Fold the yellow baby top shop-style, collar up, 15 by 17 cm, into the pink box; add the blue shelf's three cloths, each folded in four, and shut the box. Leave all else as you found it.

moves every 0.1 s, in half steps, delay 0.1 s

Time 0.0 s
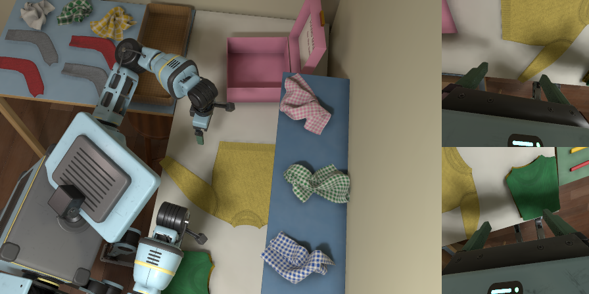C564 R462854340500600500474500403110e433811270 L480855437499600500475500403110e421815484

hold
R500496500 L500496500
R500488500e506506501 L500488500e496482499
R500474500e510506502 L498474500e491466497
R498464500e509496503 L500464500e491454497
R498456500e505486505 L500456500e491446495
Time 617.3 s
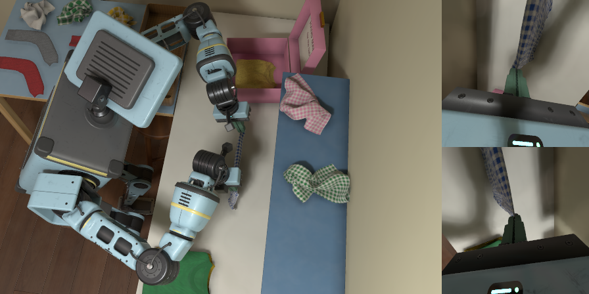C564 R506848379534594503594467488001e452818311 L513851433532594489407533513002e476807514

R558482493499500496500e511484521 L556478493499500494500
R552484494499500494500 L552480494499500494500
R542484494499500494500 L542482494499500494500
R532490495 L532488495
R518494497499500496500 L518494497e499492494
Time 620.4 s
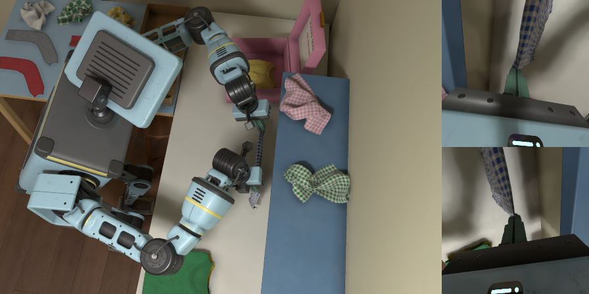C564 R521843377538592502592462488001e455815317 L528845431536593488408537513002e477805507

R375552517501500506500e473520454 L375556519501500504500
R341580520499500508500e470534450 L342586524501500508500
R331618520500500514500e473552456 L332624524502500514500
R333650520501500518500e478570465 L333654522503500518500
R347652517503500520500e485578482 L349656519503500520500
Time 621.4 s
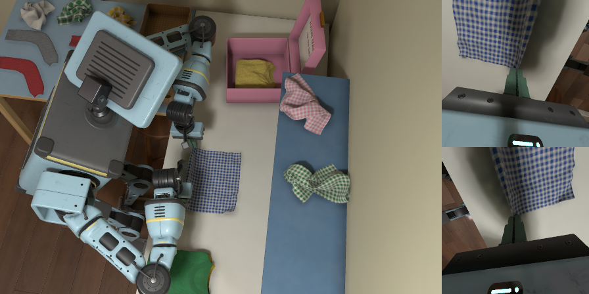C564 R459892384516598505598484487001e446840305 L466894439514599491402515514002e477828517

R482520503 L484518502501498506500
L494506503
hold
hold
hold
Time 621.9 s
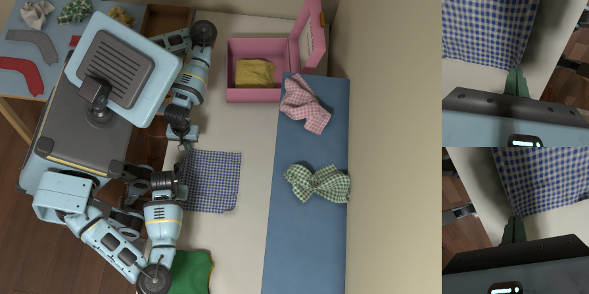C564 R454897385511599506599489487001e446844305 L462899440510599492401511513002e477832517

R506492497 L506492499
R510484498 L510484498
R514480498 L514478500e500476502
R516478498 L514476500
R518476497 L516474500
R520474497 L516474500
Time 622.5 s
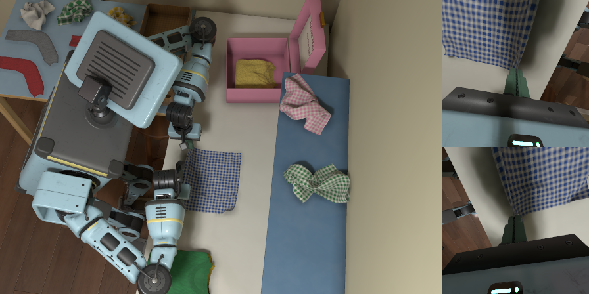C564 R458892385511599506599490487001e446840305 L464894439510599492401511513002e477827518

R522478497 L518478499
R522482497 L520482499
R526486496500500502500 L524486498500500502500
R528488496501500504500 L528488498501500504500
R534490495501500504500e502484502 L532490497501500506500
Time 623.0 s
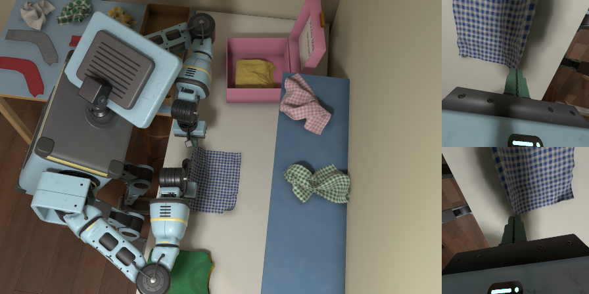C564 R464887384510599506599491487001e447837305 L470889439508599491401510513002e476824519

R536492495501500504500 L534490497
R540492494501500504500 L538492496503500504500
R542494494501500506500 L538494496503500504500
R542496494 L538496496501500506500
R540498496501500504500 L538498496
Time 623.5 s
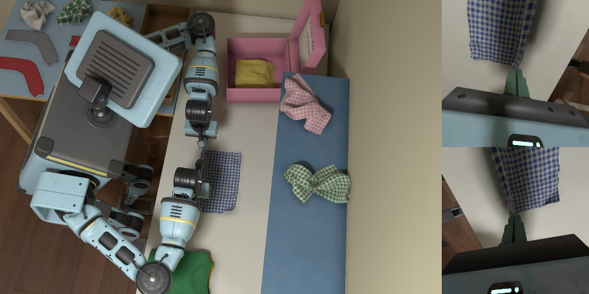C564 R474885383506600507599495487001e448835306 L480887437504600492401505513002e477823518

R540500496499500506500 L536502497501500506500
R540506494499500506500 L536506497503500506500
R540512494501500506500 L536510495503500506500e506500487
R540516494501500508500 L534514495501500506500
R538520494501500508500 L532518497501500508500
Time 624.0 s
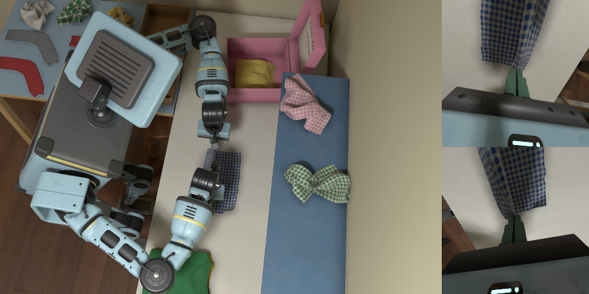C564 R485887381500600507599501486001e450836309 L489888436499600493401500513002e478824515

R536522497501500506500 L532520497501500508500
R532522497501500506500 L530520497501500506500
R530524495501500506500 L528522498501500506500
R528526496501500504500 L524524498501500506500
R526530496501500504500 L522528499
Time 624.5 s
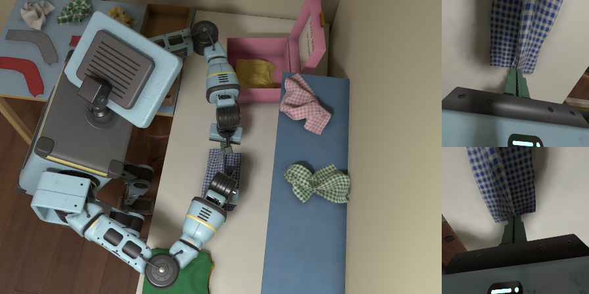C564 R493892381494600508599507487001e452839313 L497893436493600494401494513002e479828512

R524532498 L522530499500500502500
R522534499500500502500 L520530497501500504500
R518530497500500502500e506506513 L516526498
R512524498501500504500 L512520498500500502500
R506512499 L506512501
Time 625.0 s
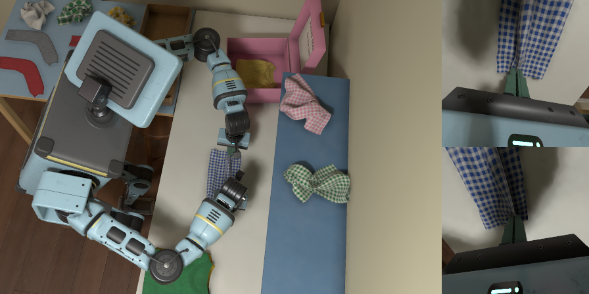C564 R499901380491599509599510487001e454843317 L502902435489599494401490513002e480833508

hold
hold
L500498500
R502500500498500500500 L500500500502500500500
R500502500495500497500 L500506500503500495500
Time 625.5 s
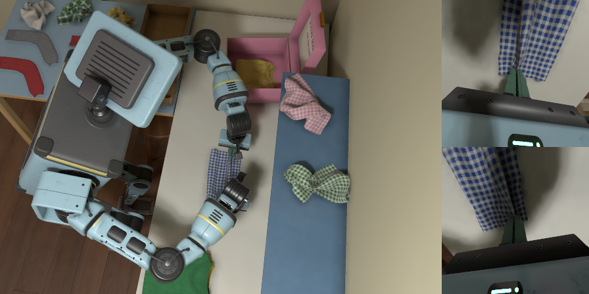C564 R500902380491599508599510487001e455843318 L503903435489599495401490513002e480833508

R498506500495500493500 L500512500503500493500
R496510501493500491500 L498516500505500491500
R496512501493500493500 L496518501504500489500
R498510500493500493500 L498516500504500489500
R500508500493498493510 L500510500505500491510e503492493
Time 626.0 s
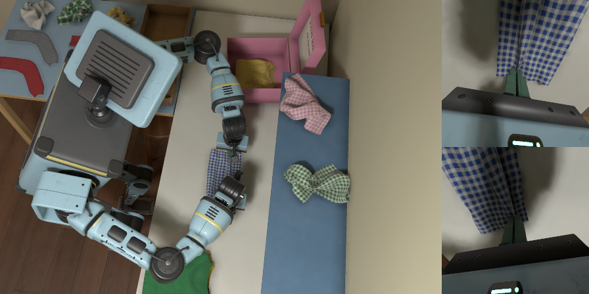C564 R499904380497600503599504486001e454843318 L502906435497600498401497513002e480834507

R500504500495500495507 L502506500503500495507
R502502498498500498506 L504502499502500498509
R504500499 L504500501
R506500499500500500509 L506500499500500500506
R506500499 L508500499
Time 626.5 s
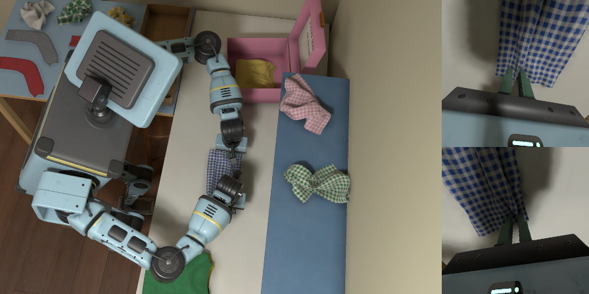C564 R500905380500600500599500486020e455843318 L503907435500600500401500513020e481833506

R508500499500500500506 L508500499500500500507
R508500501 L510500498
R510500500500500500507 L510500498500500500506
R510502498 L508500499
R510502498 L506500499
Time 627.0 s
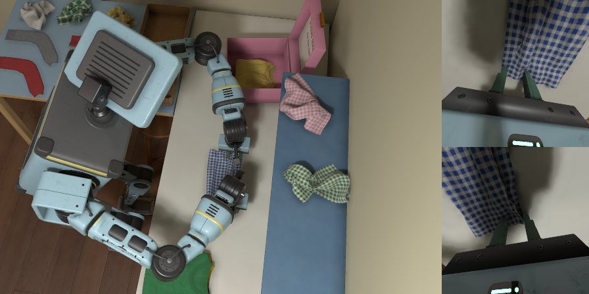C564 R502905379500600500599500486033e455843319 L506907435500600500401500513033e481833505

R510502498 L504492499
R512502498 L504486499
R514500498 L510490498
R516500498 L514498498
R516500498 L516500498
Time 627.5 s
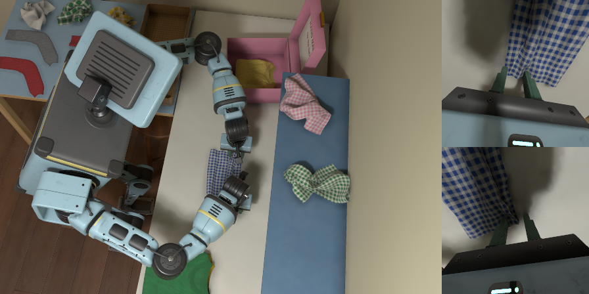C564 R505905379500600500599500486033e456843320 L507905434500600500401500513033e481832505

R512500498 L516498498500500500503
R506492499 L510490498
R502482500 L502478500
R500470498 L500464500
R500462498e501476496 L500456500500500500504
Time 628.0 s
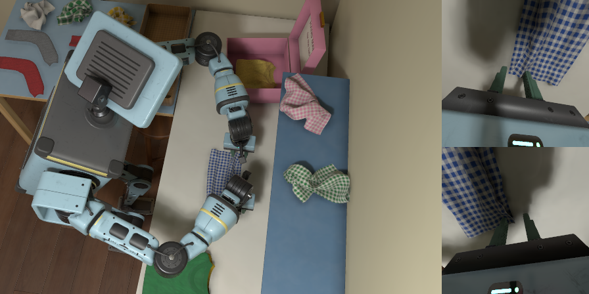C564 R508902379500600500599500486033e457842321 L510901434500600500401500513036e482830504

R500458498e501474496 L500460500
R500460498e501478496 L498470500500498500500
R499462494502500500500e496482488 L498482498500486500500
R494462489506500499500 L499490496500472500504
R489460479506500499500 L497496492500466500500
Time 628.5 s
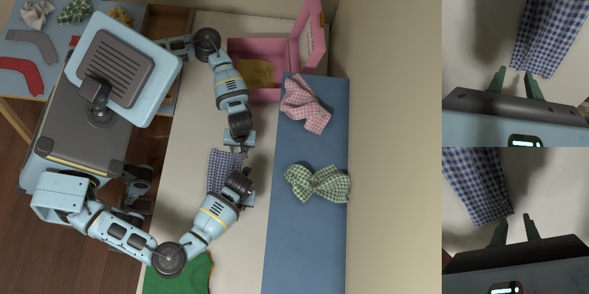C564 R507891377501600502599500486033e456836318 L510894434500600500400500503044e482827504

R484460472506500501500 L492498489500466500500e502492490
R481458467506500501500 L490496487500466500500
R478458461506500499500 L490496485500466500503
R475460455506500499500 L487498482500466500500
R475460453506500499500 L484498478500464500500
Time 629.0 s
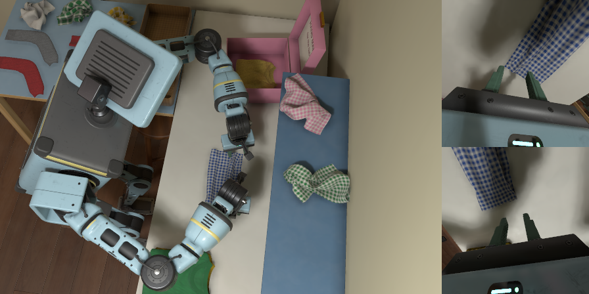C564 R502880368501600508599500486033e449832307 L507893430500600500404500471047e482826501

R472460452504500499500 L484498478498464500500
R472460452504500499500 L484498476498466500503
R473464454506498501500 L482498474500466500500
R475466455506498501500e460484462 L482498474500466500500
R478470459506500499500 L482500474500466500500e503492479
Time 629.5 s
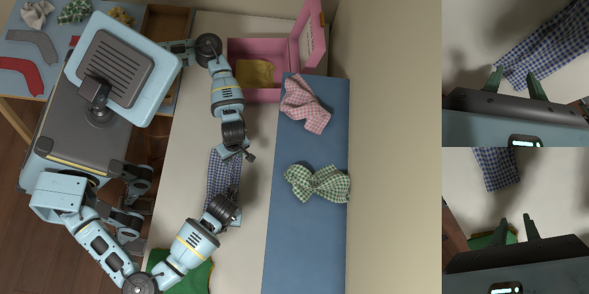C564 R494870355502599513599500487033e439829296 L503893423500600500419500441050e483826497

R481472467506500499500 L482498474500466500504
R484478472506500499500 L484498474498464500500
R487484480504500499500 L484500474498464500500
R494490489 L484500476500466500500
L484498478500466500503
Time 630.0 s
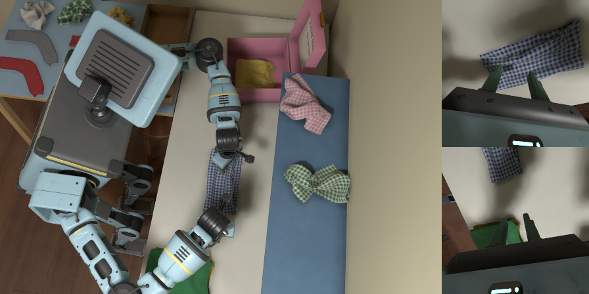C564 R490864348503599517599500487033e432827291 L498892416499600500442500418054e484826491

L484500478500466498500
L485500480500466498500
L487500482498466500500e501494482
L490498485498464500503
L492498487500464500500
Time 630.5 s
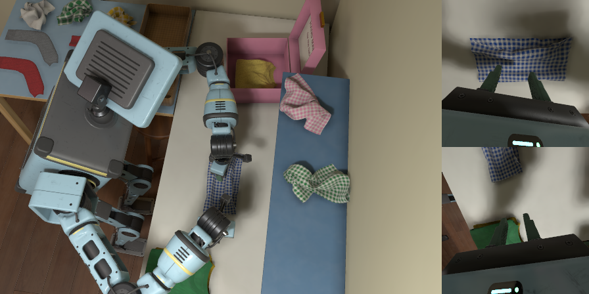C564 R490864348502599517599500487033e432827291 L495892412500600500468500405060e484825487

L495500491500468500500
L497500494500480500500
hold
L500500500
hold
L500502500
L504510499
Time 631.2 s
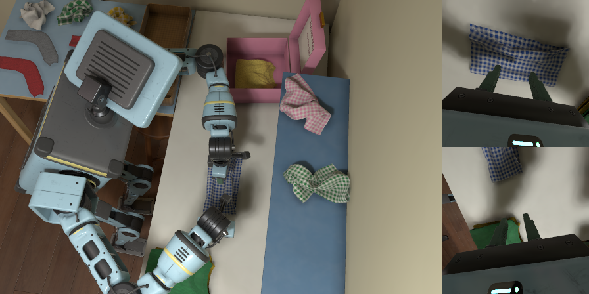C564 R491864348503599517599500487033e432827291 L494892410500600500487500401060e484825485

L508520499
L512530498
L512532498
L514532498
L514526498
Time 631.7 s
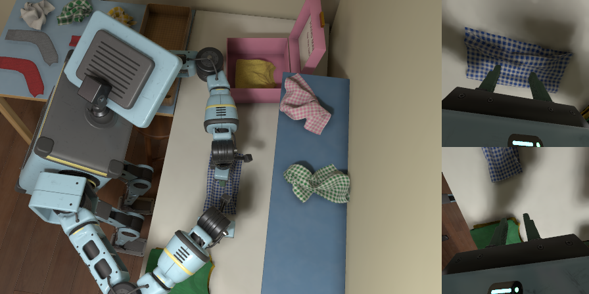C564 R491864348502599517599500487033e432827291 L496898410500600500487500401060e484830484

L514520498
L512514498
L512512498
L512512498
L512510498
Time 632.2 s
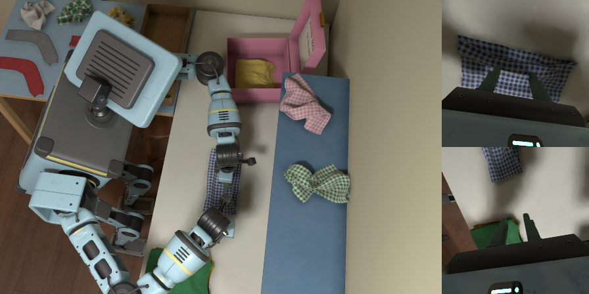C564 R491864348503599517599500487033e432827291 L500903409500600500487500401060e484832482

L514508498
L514506498
L514506498
L514506498
L516506498
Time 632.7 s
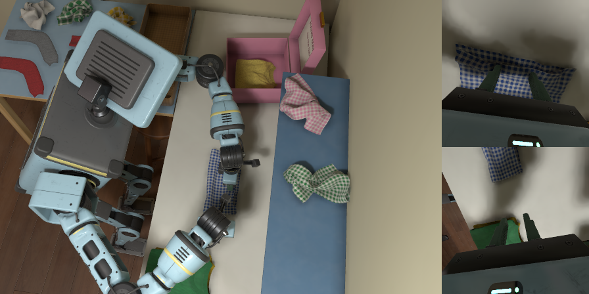C564 R491864348503599517599500487033e432827291 L503905409500600500487500401060e484834481

L516504498e500496490
L516502498
L518500497
L518500497
L516500498
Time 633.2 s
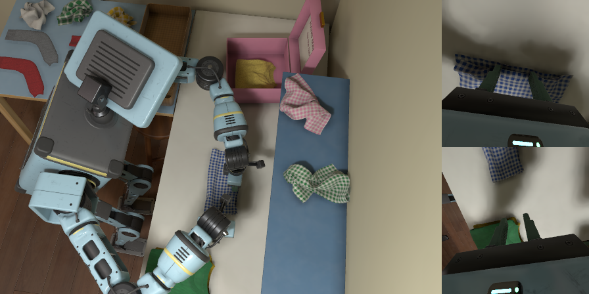C564 R491864348503599517599500487033e432827291 L508906408500600500487500401060e484834479

L512498498
L506490499
L498480500
L492468499
L488460500
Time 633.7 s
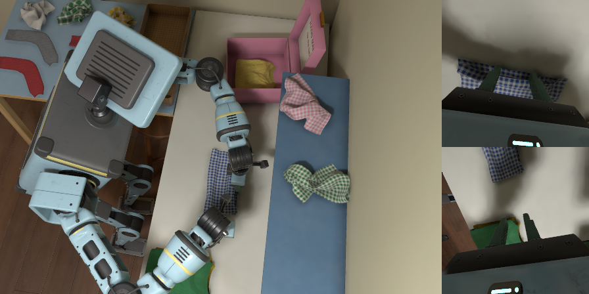C564 R491864348503599517599500487033e432827291 L509904408500600500487500401060e484833478

L484462500
L480468501
L474480500
L470486503500500500497e501486508
L462490504e500486514
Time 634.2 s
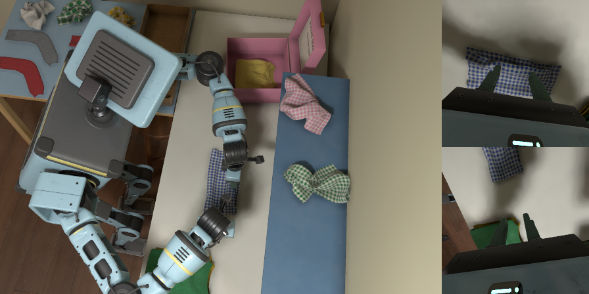C564 R491864348503599517599500487033e432827291 L504895408500600500487500401060e484828481

L458492504500500500497e500490514
L462496504e500496512
L472498504500500502500e500494510
L484498502e500498502
hold
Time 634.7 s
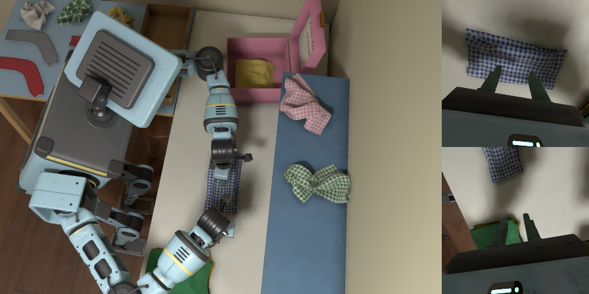C564 R491864348503599517599500487033e432827291 L495893409500600500487500401056e484826484

hold
hold
L500512498
L499524496
L499536496500498500500
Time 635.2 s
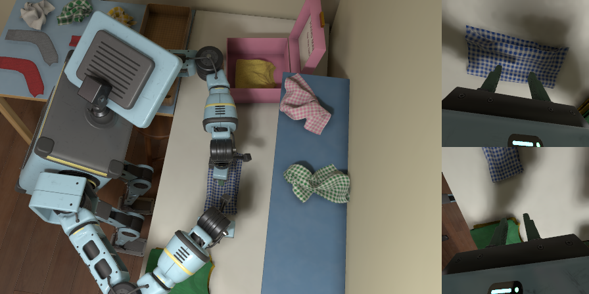C564 R491864348503599517599500487033e432827291 L494895408500600500487500401056e484827483

L499540496
L499542496
L499540496
L501534496
L499526496500498500500
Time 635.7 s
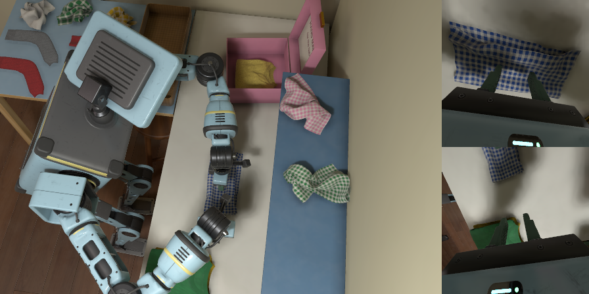C564 R491864348503599517599500487033e432827291 L494904407500600500488500401056e484833482

L500514498
hold
L500504502500500500497
hold
hold
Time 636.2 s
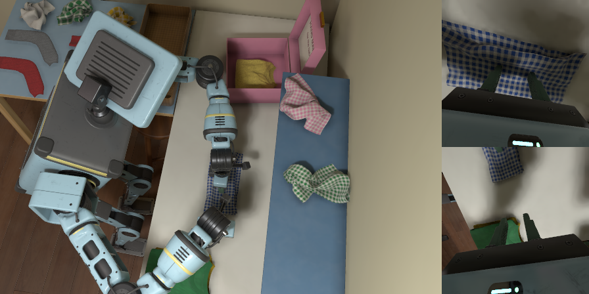C564 R490864348503599517599500487033e432827291 L494907407500600500488500401053e484835481

hold
L500504502500500500495
hold
hold
L500504500
L500504500502500500495
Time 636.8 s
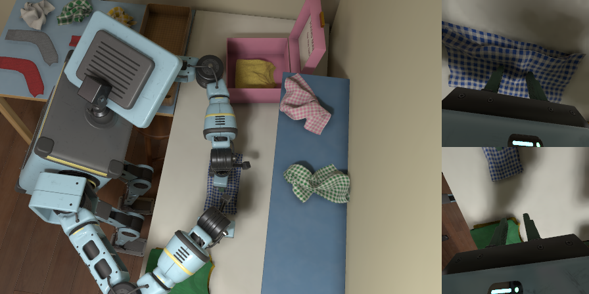C564 R490864348503599517599500487033e432827291 L494907407500600499488499401048e484835481

hold
hold
hold
L500504502500500500495
hold
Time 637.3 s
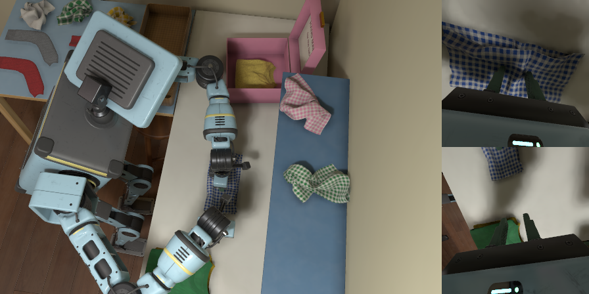C564 R490864348503599517599500487033e432827291 L494907407500600500488500401043e484835481

hold
hold
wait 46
L500504502500500500494
hold
hold
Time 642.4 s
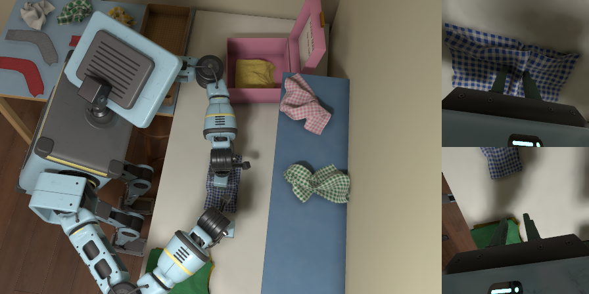C564 R490864348503599517599500487033e432827291 L494907407500600499488499401032e484835481

hold
L500504500502500500495
Le499494496
hold
hold
R500502500
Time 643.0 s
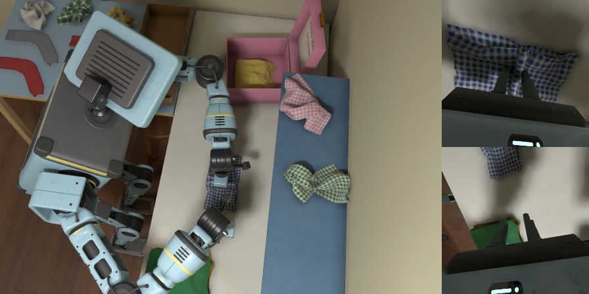C564 R491864348503599517599500487033e432827291 L494907407500600500488500401027e484834481

L500504502500500500495
hold
hold
hold
L500504500500500500495
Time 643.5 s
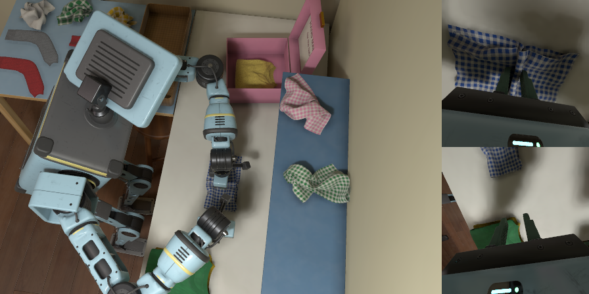C564 R490864348503599517599500487033e432827291 L494907407500600499488499401022e484834481

hold
L500504502502500500497
hold
R500500500 L500504502500500500497
hold
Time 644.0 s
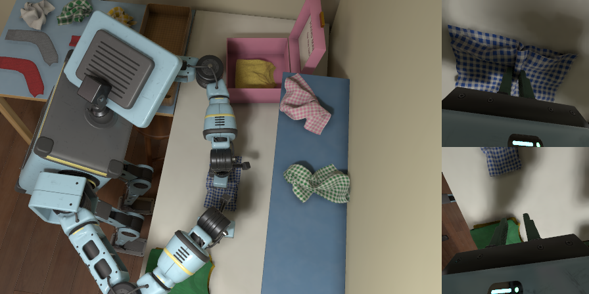C564 R490864348503599517599500487033e432827291 L494907407500600500488500401012e484834481

hold
hold
L500504502502500500496
hold
hold
